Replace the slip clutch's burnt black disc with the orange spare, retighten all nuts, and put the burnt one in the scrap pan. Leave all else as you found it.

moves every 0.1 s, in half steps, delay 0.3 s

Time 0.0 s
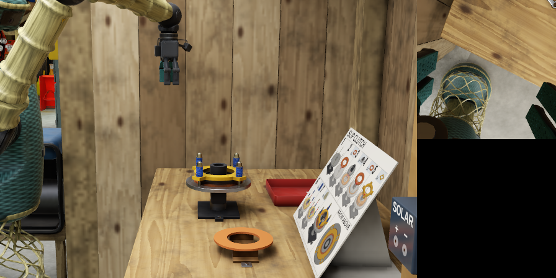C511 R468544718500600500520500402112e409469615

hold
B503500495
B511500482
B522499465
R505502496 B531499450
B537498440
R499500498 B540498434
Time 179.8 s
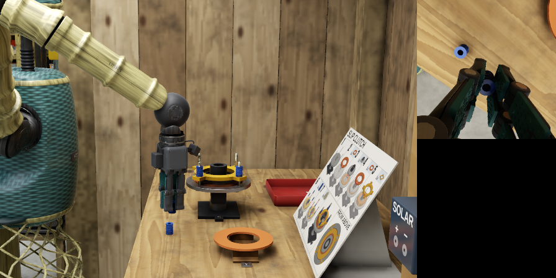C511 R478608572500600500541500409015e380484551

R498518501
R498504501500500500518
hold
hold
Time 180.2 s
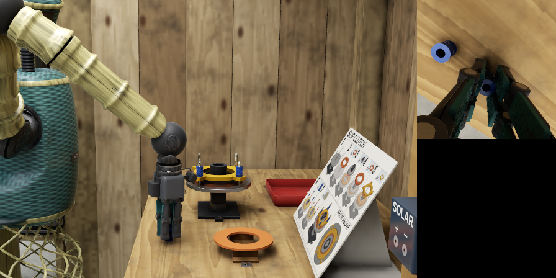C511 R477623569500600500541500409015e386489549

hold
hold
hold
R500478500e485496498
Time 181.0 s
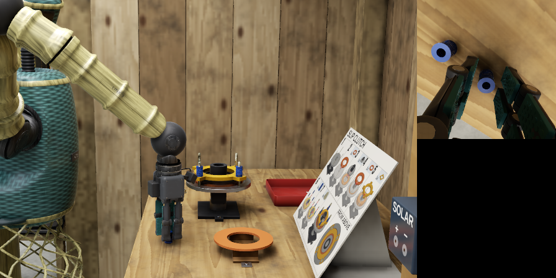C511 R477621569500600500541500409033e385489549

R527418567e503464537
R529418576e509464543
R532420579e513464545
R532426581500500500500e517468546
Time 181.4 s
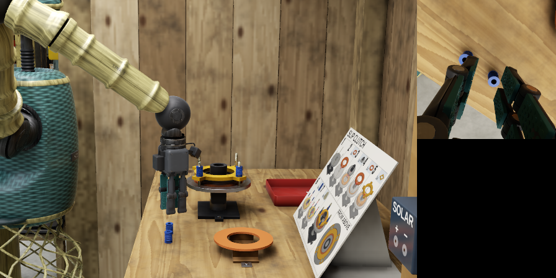C511 R480605578500600500541500409033e382483553

R533430586e521470548
R535436589e526472551
R537446590e532474552
R534480584e542484548
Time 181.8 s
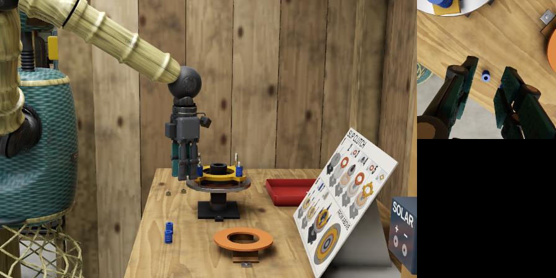C511 R487588595500600500541500409033e384475563

R528514568e547496538
R516540539e541504520
R506550513e530510503
R498552501e523512496
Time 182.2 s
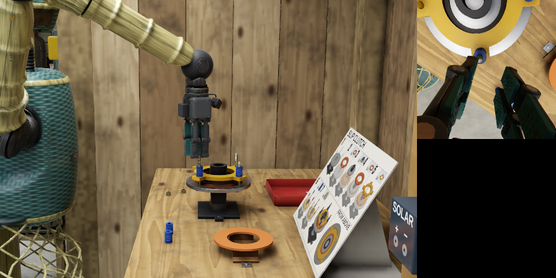C511 R494580613500600499541500409033e392470575

R499544498e519512497
R500524500e510506499
R498506501500500500467e502502499
hold
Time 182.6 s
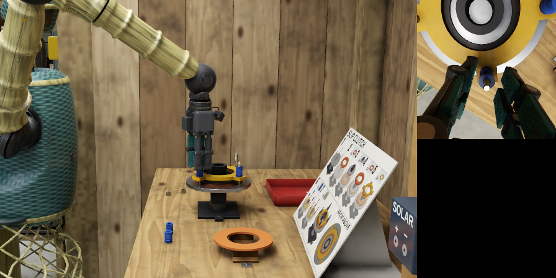C511 R496590616500600500541500409033e399471578

R500500500
hold
hold
hold
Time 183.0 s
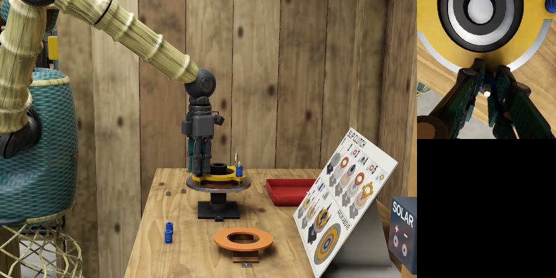C511 R496592616500600500541500409016e401472578

R500478500
R500456500
R498442501
R499444496
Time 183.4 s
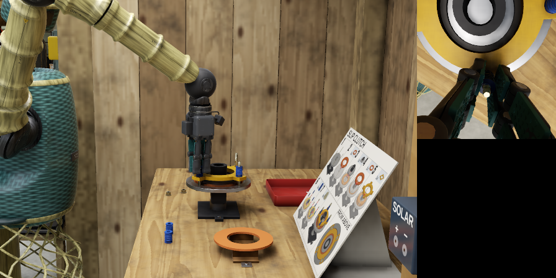C511 R496592616500600500541500409015e401472578

R498460470e472500480
R495480440e471512461
R493512413e476522452
R494540402e483528448
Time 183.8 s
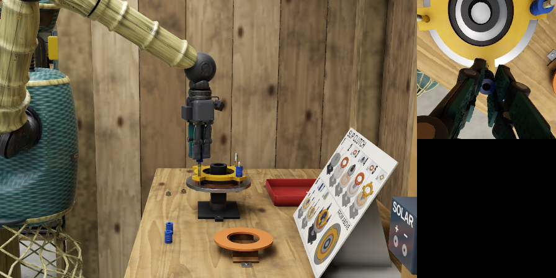C511 R496581615500600500541500409015e395470578

R493558405e490534450
R493566407e496534453
R493574413e501536456
R494582420e507538459
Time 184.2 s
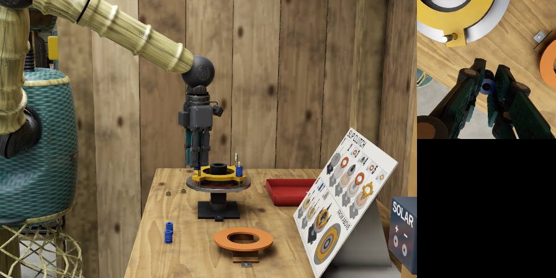C511 R494585597500600501541501409015e390474568

R495590430e514540464
R495594440499500498500e519540467
R497588457e526536478
R497580476e529530485
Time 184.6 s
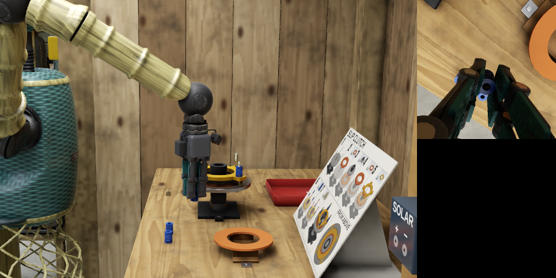C511 R493602578499600500541501409015e391482558

R499560490
R499538498
R498518501
R498504501500500500518
